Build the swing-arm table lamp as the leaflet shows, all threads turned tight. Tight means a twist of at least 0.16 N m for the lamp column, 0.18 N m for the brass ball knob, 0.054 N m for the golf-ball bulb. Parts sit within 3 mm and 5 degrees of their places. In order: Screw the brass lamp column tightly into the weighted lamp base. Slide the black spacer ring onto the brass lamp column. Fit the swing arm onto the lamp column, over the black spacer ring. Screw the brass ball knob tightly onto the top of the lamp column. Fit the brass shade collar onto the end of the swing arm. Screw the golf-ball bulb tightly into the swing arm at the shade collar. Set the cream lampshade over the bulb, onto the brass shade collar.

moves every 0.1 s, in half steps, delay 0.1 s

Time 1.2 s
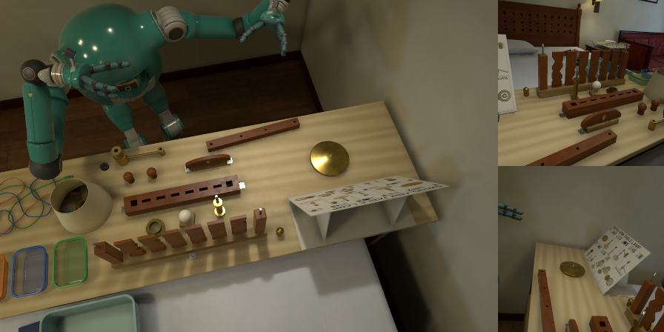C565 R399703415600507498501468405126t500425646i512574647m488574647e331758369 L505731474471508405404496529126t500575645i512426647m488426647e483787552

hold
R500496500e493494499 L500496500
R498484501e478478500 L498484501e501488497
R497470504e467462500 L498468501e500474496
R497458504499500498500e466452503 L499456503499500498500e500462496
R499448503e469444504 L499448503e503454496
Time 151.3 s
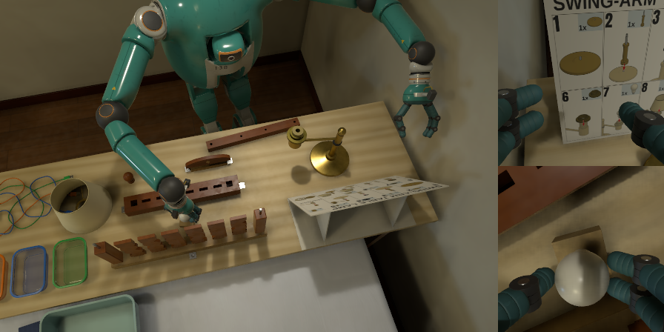C565 R440787339499600500597501478039t500471645i512528646m488527647e392725395 L623737391503561421400500496060t500539645i512462647m488462647e596710507

Ri500496500m500501500
Rt500502499i500499500m500498499
Rt500507499i500499500m500495499
R500498500
R500486500t500505499
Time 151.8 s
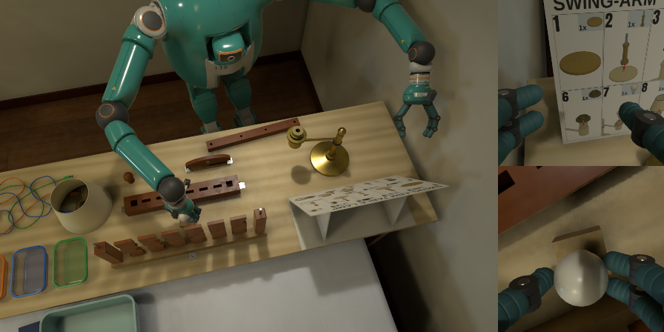C565 R440787339499600500597501478037t500472645i512526647m488526646e391725395 L623737391503561421400500496060t500539645i512462647m488462647e596710507

R503472501500496500500t500505499i500497499m500495499
R512458506500488500500t500506499i500496499m500494499
R522446514500476500500
R538436524500462500500i500496499
R554432534502448499500t500507498
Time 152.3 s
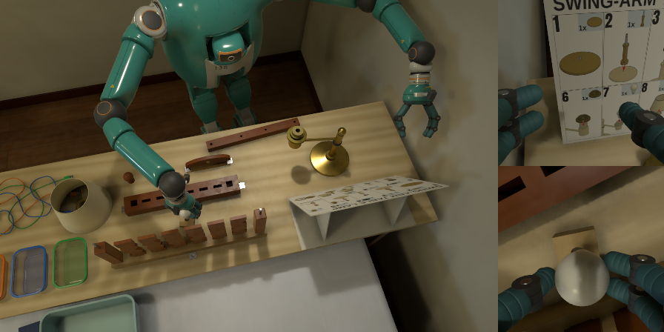C565 R444777341499600500600501491036t500473646i512526646m488526646e392719394 L623737391503561421400500496060t500539645i512462647m488462647e596710507

R570434544502436499500m500494499
R582440551500428500500i500495499
R589444555500424500500
R590446557502422499500t500507498m500493499e554474492
R590448557502422499500e561472493
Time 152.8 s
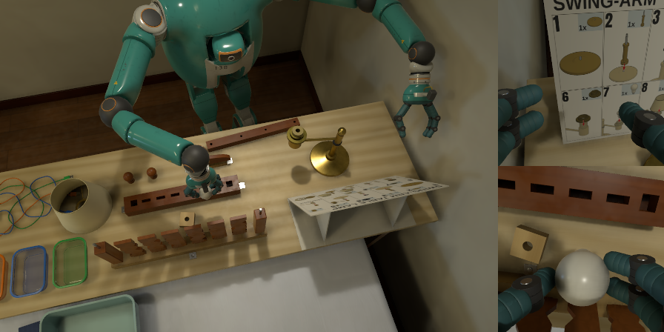C565 R462762352499600499589501546036t500473645i512526646m488526647e399715392 L623737391503561421400500496060t500539645i512462647m488462647e596710507

R590448559502424499500
R590452559502424499500t500508498m500493498
R591448556500424500500e573464500
R591448556500424500500e574452506
R590450557502424499500e577454512
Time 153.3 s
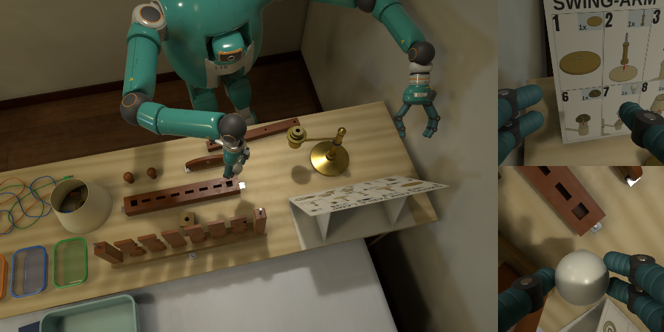C565 R489746369499600500529500596036t500473645i512525646m488526647e422704392 L623737391503562421400500496060t500539645i512462647m488462647e596710507

R590450557502424499500i500494499e578450520
R590450557500422500500t500509498e583454524
R592448558499422498500e586462532
R590454559501424497500e590472539
R589458555499426498500e589472546
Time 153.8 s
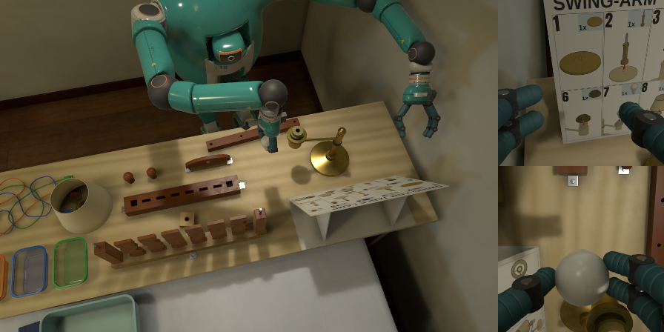C565 R511734383499600500465499594036t500473645i512525646m488526647e440695397 L623737391503562421400500496060t500539645i512462647m488462647e596710507

R583470553500428500500e584476550
R570486544500440500500
R555492536499452498500
R535504523499468498500
R519512513499482498500
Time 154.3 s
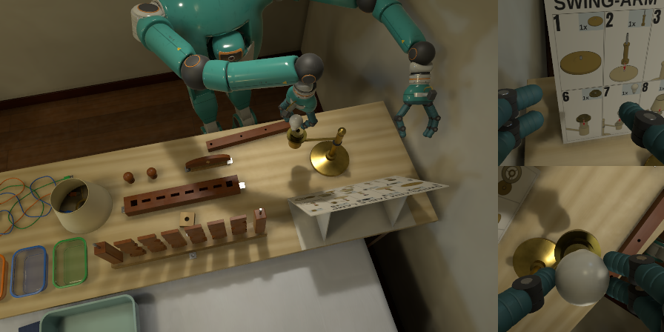C565 R532727397499600500417499555036t500473645i512525647m488526647e462690410 L623737391503561421400500496060t500539645i512462647m488462647e596710507

R509510505500492500500
hold
hold
hold
hold
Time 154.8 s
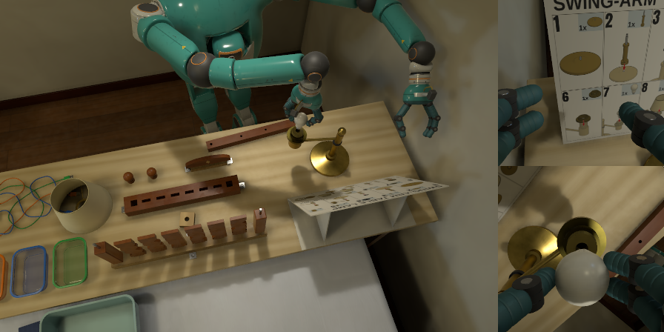C565 R534729398499600500414499551036t500473645i512525647m488526647e463690411 L623737391503561421400500496060t500539645i512462647m488462647e596710507

R497504499499500498500
R497508499496500495500
R498510501
R500508500
R500510500
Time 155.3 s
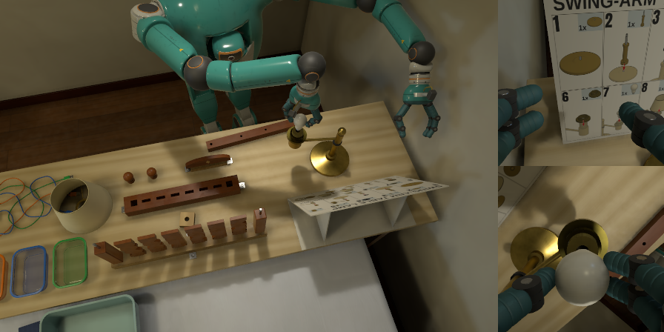C565 R533730398501600498414502551036t500473645i512525647m488526647e461691409 L623737391503561421400500496060t500539645i512462647m488462647e596710507

R500510500
R500510500
R500510500
R500512500
R500510500
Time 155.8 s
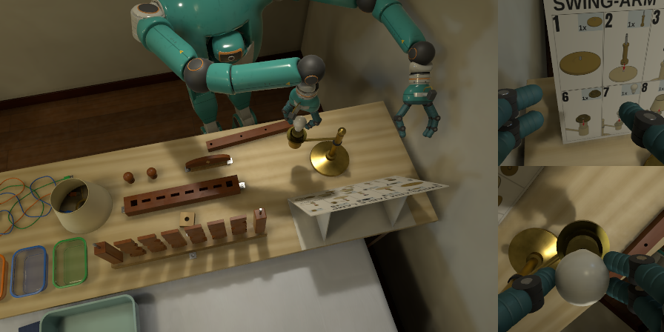C565 R534733398501600498414502551036t500473645i512525647m488526647e461693408 L623737391503561421400500496060t500539645i512462647m488462647e596710507

hold
hold
hold
R500504500500522500500
R500506500500550500500
R500506500500582500500
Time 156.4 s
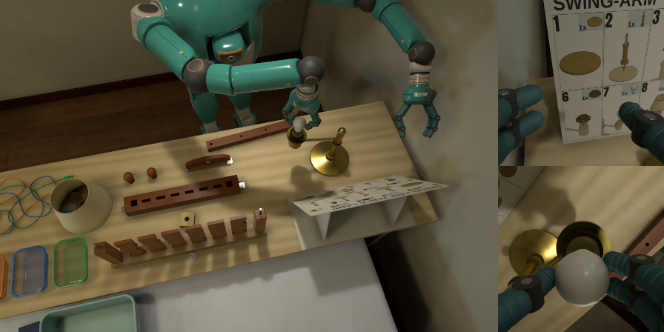C565 R533734398502600498420503560036t500473645i512525646m488526646e461694408 L623737391503561421400500496060t500539645i512462647m488462647e596710507

R502504499501604502500e505496506
R502504499503616501500
R502504499500618500500
R502504499500618500500
R502504499501620502500e505496506
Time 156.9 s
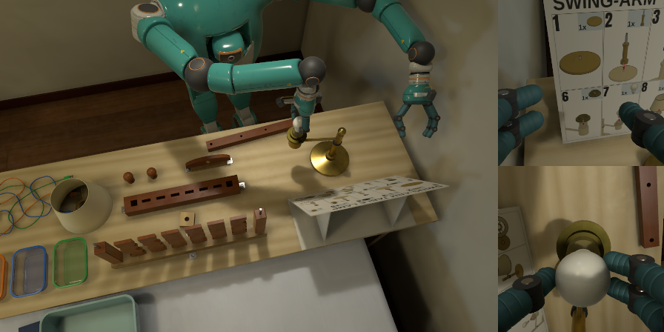C565 R533734398499600498505503600035t500473645i512525647m488526646e462694409 L623737391503561421400500496060t500539645i512462647m488462647e596710507

R501504497503620501500
R501504497500620500500
R501504497500620500500
R501504497500618500500e499498503
R501504497500618500500
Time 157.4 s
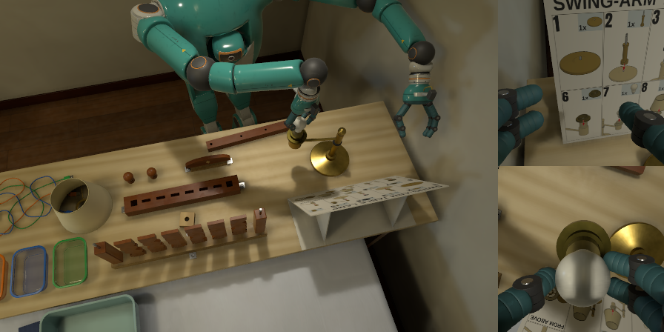C565 R533734398498600500591502541035t500473645i512525647m488526646e463693410 L623737391503561421400500496060t500539645i512462647m488462647e596710507

R501504497500620500500
R499504498502620499500
R499504498502618499500e493498495
R499504498500618500500
R497500499500616500500
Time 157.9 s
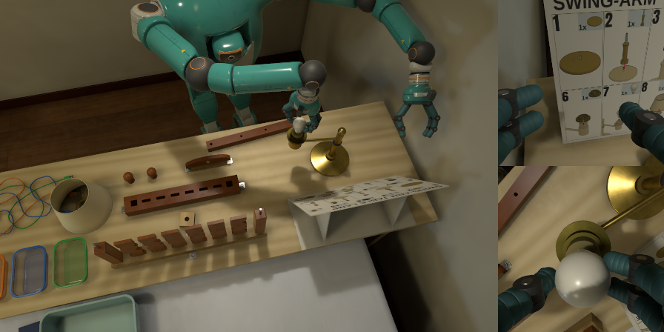C565 R533735398499600502584502446035t500474645i512525647m488525646e462693409 L623737391503561421400500496060t500539645i512462647m488462647e596710507

R497500499501618502500
R497500499501618502500e493494495
R497500499500618500500
R497500499500618500500
R498500501501618502500
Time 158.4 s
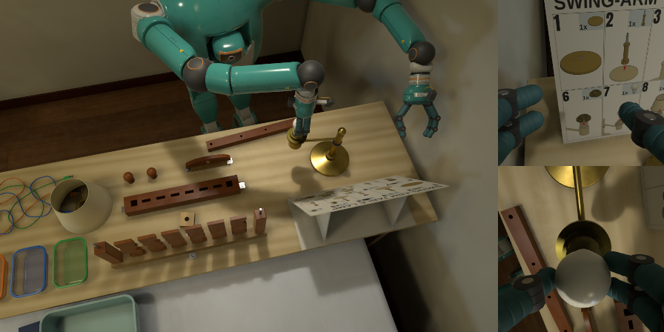C565 R533735398502600502481502402034t500474645i512525647m488525646e460693408 L623737391503562421400500496060t500539645i512462647m488462647e596710507

R498500501501618502500e495492498
R496500502500618500500
R496500502500610500500
R496500502501568502500
R498500501501524502500
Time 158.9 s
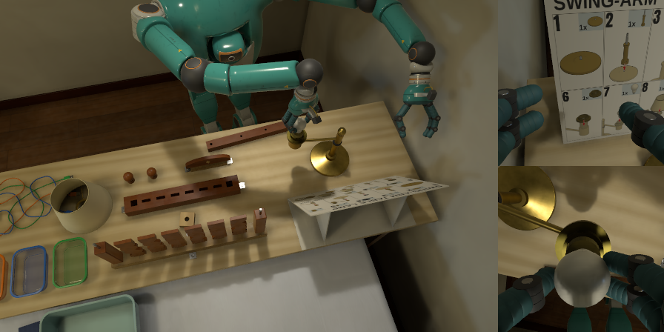C565 R534735398503600499406503466034t500473645i512524647m488524646e459692407 L623737391503561421400500496060t500539645i512462647m488462647e596710507

R498500501500504500500
R496500502
hold
hold
R498500501501496502500t500506498i500496498m500496499
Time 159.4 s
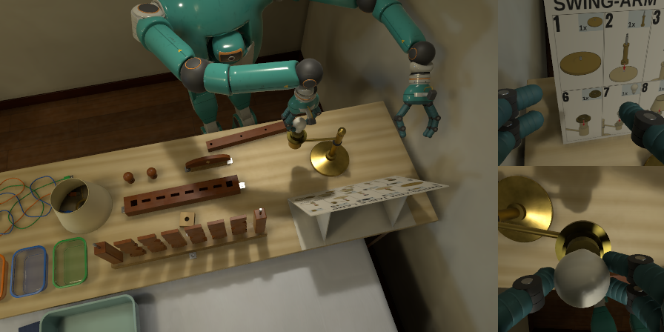C565 R534735398503600499404503471034t500473645i512524647m488524646e459692407 L623737391503561421400500496060t500539645i512462647m488462647e596710507

R497500499501492502500t500502500i500499500m500499500
R497500499500474500500t500499500i500501500m500501500
R497500499500454500500t500498500i500502500m500502500
R500498500498426501500t500497500i500504500m500504500
R500498500498402501500t500497500i500504500m500504500e505496506
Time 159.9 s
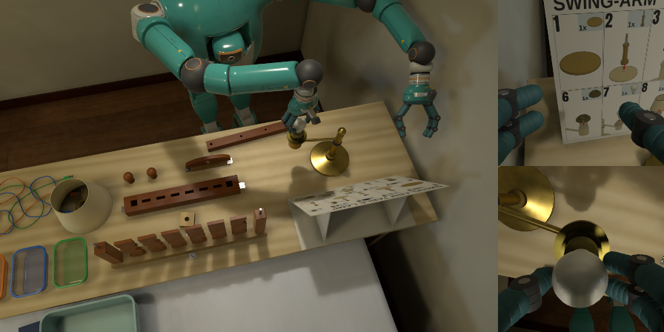C565 R533735398503600500415502448038t500470646i512526646m488526646e459692407 L623737391503561421400500496060t500539645i512462647m488462647e596710507

R500498500498390501500
R500496500498388501500t500499500i500503500m500502500
R501502502499390503500
R503498501498390501500m500501500
R501496502498388501500m500501500e501496502
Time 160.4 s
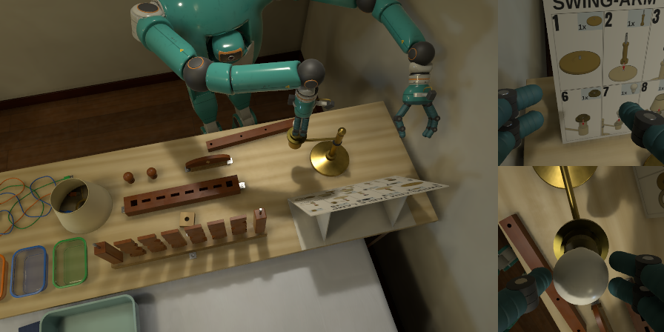C565 R533734398500600500509500400045t500468646i512530646m488530646e461693409 L623737391503562421400500496060t500539645i512462647m488462647e596710507

R498498501500388500500
R497498499500390500500
R499500498499390498500
R500500500499388498500
R499500498500388500500e501498502
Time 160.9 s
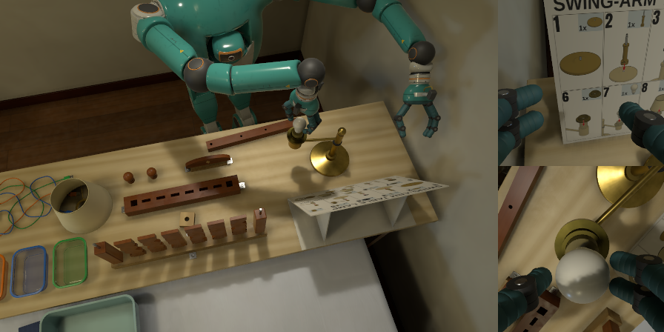C565 R533734398501600500590499457045t500468646i512530646m488530646e461693408 L623737391503561421400500496060t500539645i512462647m488462647e596710507

R500500500500388500500
R500500500500390500500
R500502500500390500500
R501500497500390500500e500498500
R501500497499388498500
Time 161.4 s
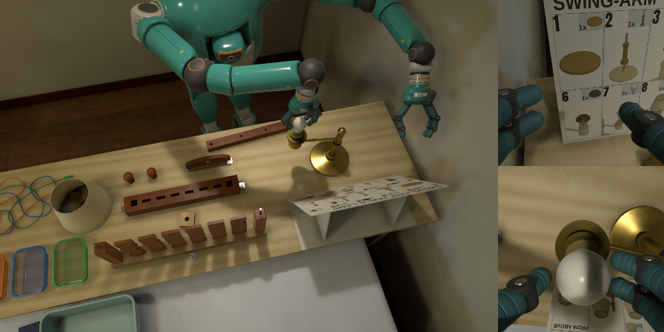C565 R533734398500600501588500547045t500468646i512530646m488530646e461694409 L623737391503561421400500496060t500539645i512462647m488462647e596710507

R500500500499390498500
R500498500497390499500
R502500499498390501500
R503500501500388500500e503496505
R503500501500388500500
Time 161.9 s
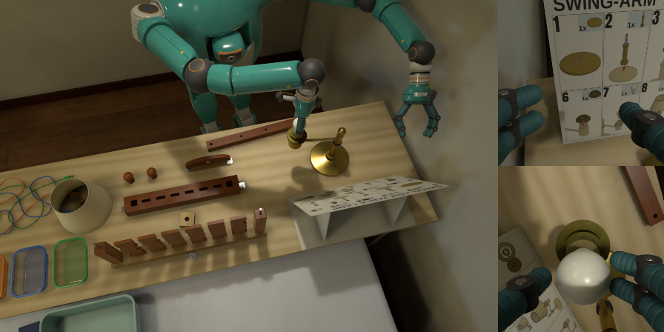C565 R533734398500600500495500600045t500468646i512530646m488530646e462694409 L623737391503561421400500496060t500539645i512462647m488462647e596710507

R500498500499390498500
R500504500500390500500
R500502500500390500500
R501500502500396500500
R501500502500434500500e498494501
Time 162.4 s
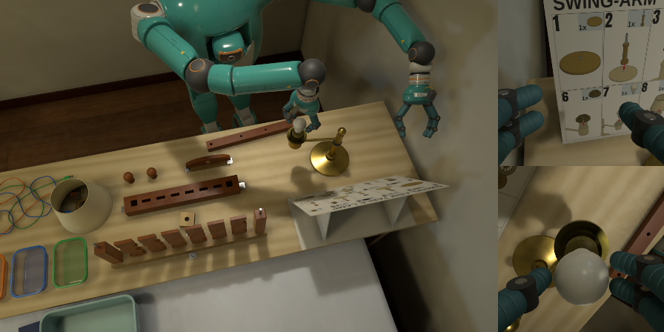C565 R534734398500600500418500557045t500468646i512530646m488530646e462694409 L623737391503561421400500496060t500539645i512462647m488462647e596710507

R500500500500476500500
hold
hold
R501500497499502498500t500505500i500496500m500496500
R501500497500506500500i500495500
R501500497500512500500t500506500m500495500
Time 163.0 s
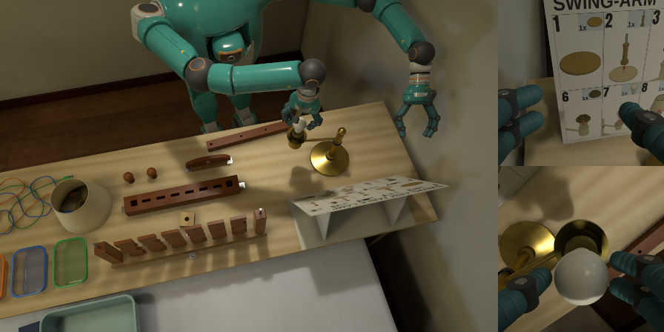C565 R534734398501600500408500540044t500469646i512530646m488530646e462694409 L623737391503561421400500496060t500539645i512462647m488462647e596710507

R500500500500522500500t500502500i500495500m500501500
R500500500500540500500t500502499i500499500m500499500
R500500500500560500500t500505498i500497499m500496499
R500500500500586500500t500509498i500495499m500493499
R499500498500606500500t500506499i500495499m500494499
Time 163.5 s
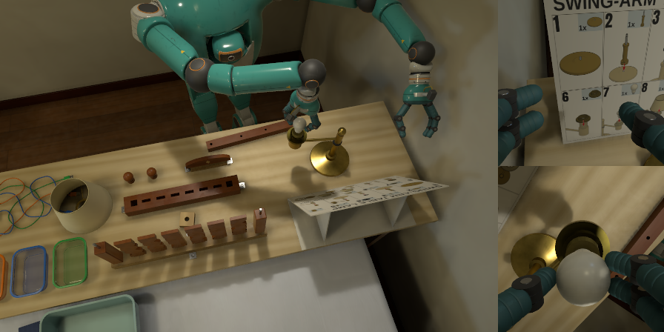C565 R534734397501600500424500565038t500473645i512527647m488528647e462694409 L623737391503561421400500496060t500539645i512462647m488462647e596710507

R499500498501614502500t500506499e501494502
R500500500501614502500t500507498i500494498m500493498
R500500500500616500500i500493498
R500500500500616500500t500508497m500492498
R499500498500616500500e497496499
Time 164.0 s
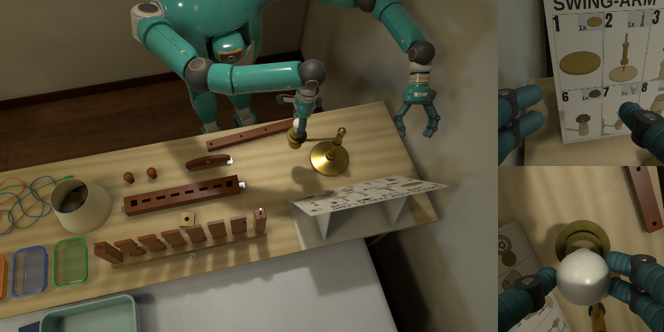C565 R533734397500600500517500599036t500474645i512526646m488527646e462694409 L623737391503561421400500496060t500539645i512462647m488462647e596710507

R500500500500616500500t500508498
R500498500500616500500
R500500500500616500500
R500500500500616500500e498494501
R500500500502616499500
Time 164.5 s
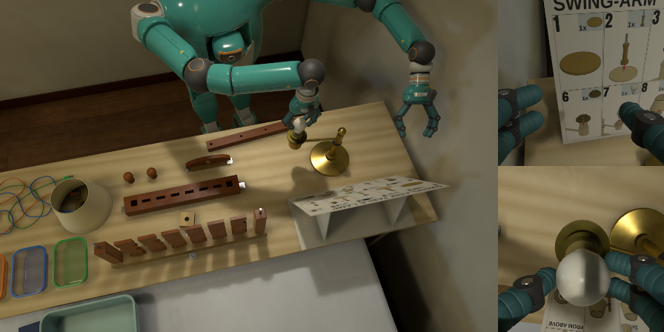C565 R533734398500600500598500521036t500474645i512526646m488527646e461693409 L623737391503561421400500496060t500539645i512462647m488462647e596710507

R500498500502616499500
R500500500500616500500
R500500500501616502500e500494500
R500500500500616500500
R500498500500616500500
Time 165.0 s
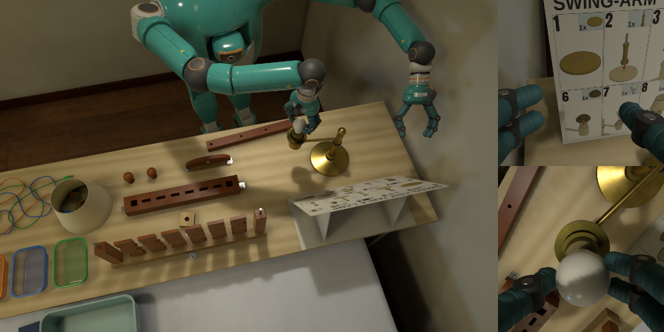C565 R533735398500600500573500432036t500474645i512526646m488527646e461693409 L623737391503561421400500496060t500539645i512462647m488462647e596710507

R500498500500616500500
R500500500500616500500e499494503
R498500501500616500500
R498500501500616500500
R500500500503616501500
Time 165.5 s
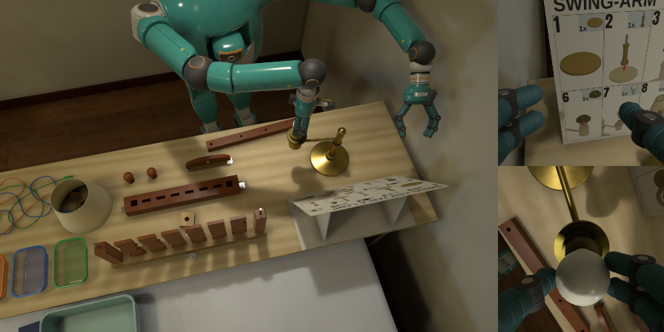C565 R534735398500600500464500407036t500473645i512526646m488527646e461692409 L623737391503561421400500496060t500539645i512462647m488462647e596710507

R500500500503616501500e501494502
R498500501500608500500
R498498501498568501500
hold
hold
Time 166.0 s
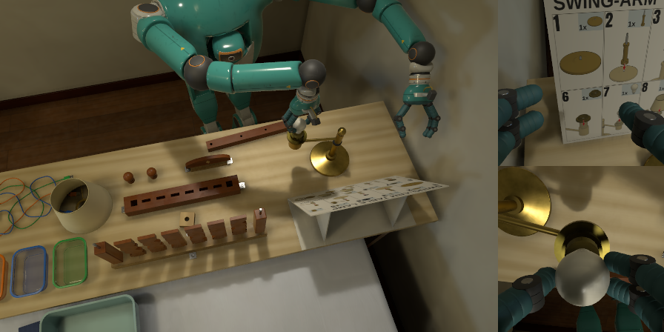C565 R534735397500600500406500465036t500473646i512525646m488526646e461691409 L623737391503561421400500496060t500539645i512462647m488462647e596710507

hold
Rt500505499i500497500m500497500
R500500500500492500500t500501500i500499500m500500501
R500500500500474500500t500498500i500501500m500501500
R500500500500454500500t500497500i500503500m500503500
R498500501500422500500t500497500i500503500
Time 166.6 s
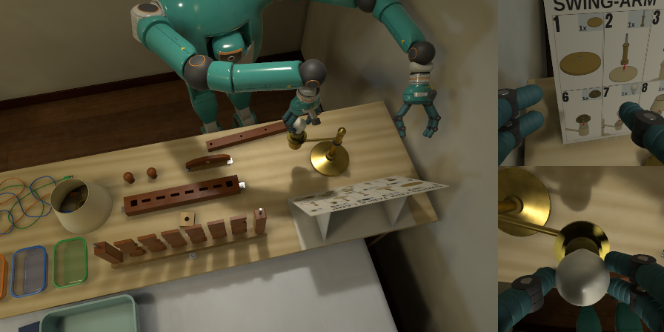C565 R534735397500600500410500457038t500472646i512526647m488527647e461691409 L623737391503561421400500496060t500539645i512462647m488462647e596710507

R498500501500396500500
R498500501500386500500t500498500i500502500e498500501
R501500502500382500500
R500498500500382500500
R498502501500382500500
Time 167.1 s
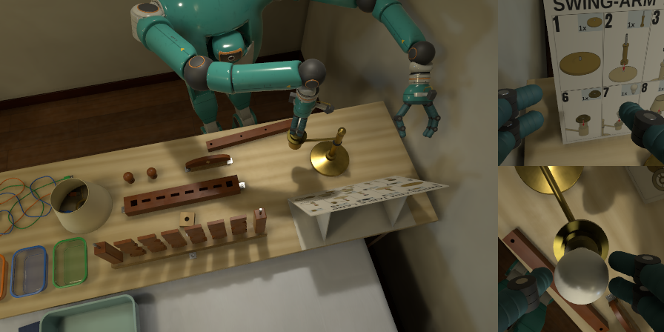C565 R534734398500600500490500401045t500468646i512530647m488530647e462692409 L623737391503561421400500496060t500539645i512462647m488462647e596710507

R499500498499382498500e496500495
R499500498499380498500
R497498499500382500500
R498500501500382500500
R500500500500382500500e500498500
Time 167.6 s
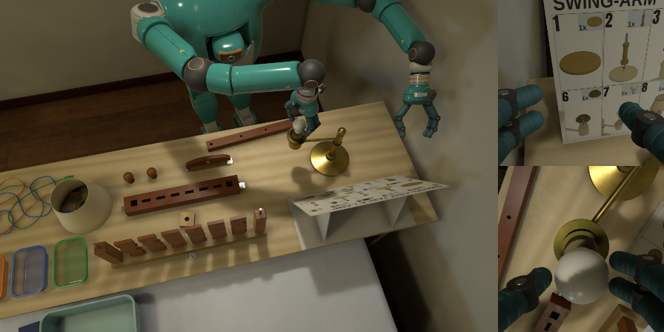C565 R533735397500600500577500436045t500468646i512530647m488530647e461693409 L623737391503561421400500496060t500539645i512462647m488462647e596710507

R499500498500382500500
R501498497500380500500
R502500499499382498500
R500502500499382498500
R499500498498382501500e501496502
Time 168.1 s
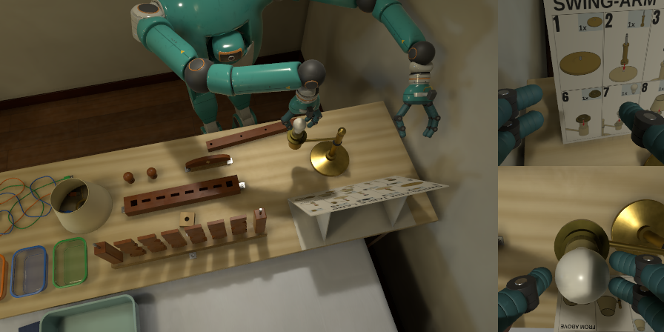C565 R533735397501600500592499540045t500468646i512530647m488530647e461694409 L623737391503561421400500496060t500539645i512462647m488462647e596710507

R500500500498382501500
R503498501500382500500
R502500499500382500500
R502500499499382498500
R500502500500380500500e498496501
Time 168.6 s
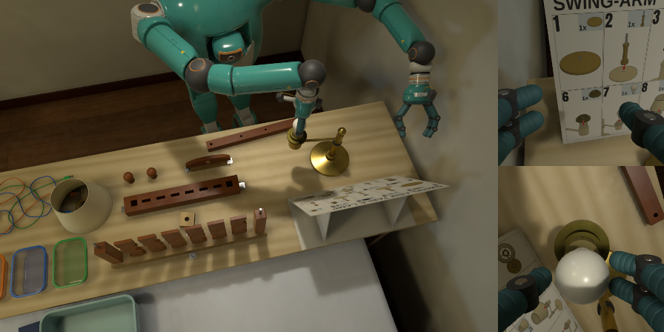C565 R534734397500600500506500600045t500468646i512530647m488530647e462694409 L623737391503561421400500496060t500539645i512462647m488462647e596710507

R500500500500382500500
R501498502499382498500
R501500502499390498500
R500500500500430500500
hold
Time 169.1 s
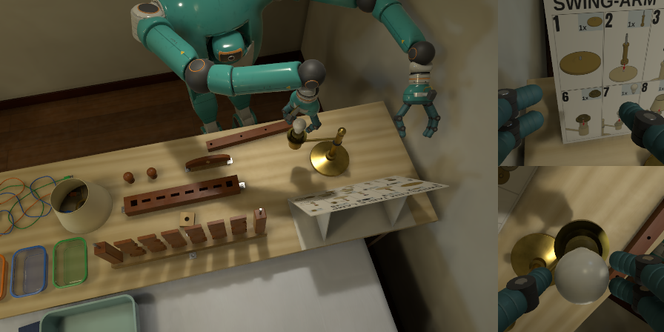C565 R534734397501600500412501547045t500468646i512530647m488530647e462694409 L623737391503561421400500496060t500539645i512462647m488462647e596710507

R500500500500496500500
hold
hold
R502502499500502500500t500505500i500496500m500495500
R501502497500506500500t500506500i500495500
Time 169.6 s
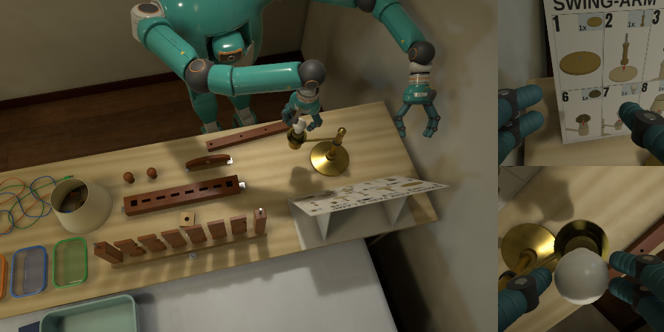C565 R534735397500600500410500543043t500469646i512529647m488529647e462695409 L623737391503561421400500496060t500539645i512462647m488462647e596710507

R501500497500514500500t500506500i500495500m500495500
R499500498500522500500t500502500i500495500m500499500
R500500500500540500500t500503499i500498500m500497499
R499500498500560500500t500507498i500496499m500494498e498494501
R499500498500584500500t500510497i500494498m500492498
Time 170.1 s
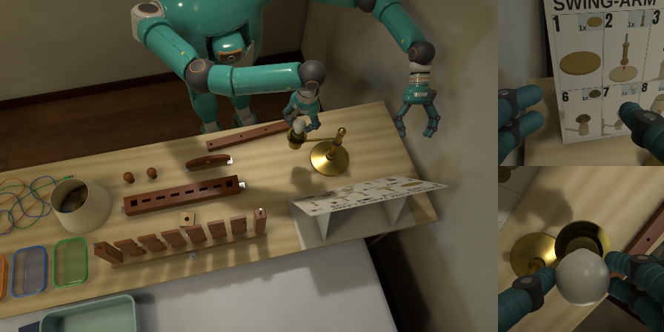C565 R534735397501600500427500568037t500473646i512526647m488527647e462694409 L623737391503561421400500496060t500539645i512462647m488462647e596710507

R499500498500604500500
R499500498501614502500m500492498
R500498500501616502500i500493498e500494500
R500498500500616500500
R498500501500616500500
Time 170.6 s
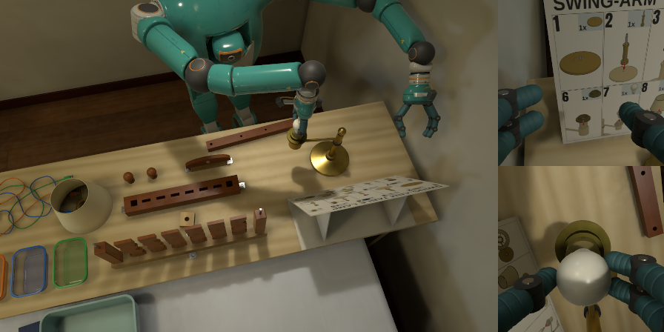C565 R533735397500600500510500600036t500474645i512526646m488527647e462694409 L623737391503562421400500496060t500539645i512462647m488462647e596710507

R500498500500616500500
R500498500500616500500e499494503
R500500500500616500500
R500498500502616499500
R500500500502618499500
